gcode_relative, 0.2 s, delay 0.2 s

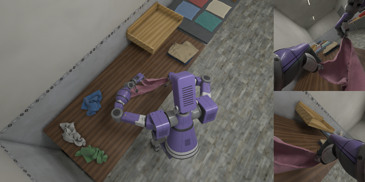R 489 -120 171, 28 -9 -96, 91 -30 30, 0, tips 17 38 125, 22 51 126, 9 51 127, -13 47 122. L 555 125 181, 28 -45 -85, -45 72 -53, 0, tips 16 -40 125, 22 -53 126, 2 -49 127, -12 -47 122. Base. Camera -143 447 1583, 38 -14 -91, -31 -95 2

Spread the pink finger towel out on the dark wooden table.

T1 G91 G1 X8.0 Y-1.3 Z27.0 A-0.5 B-2.2 C3.8 S0.0
T2 G91 G1 X5.4 Y-0.7 Z26.8 A0.4 B0.4 C2.6 S0.0
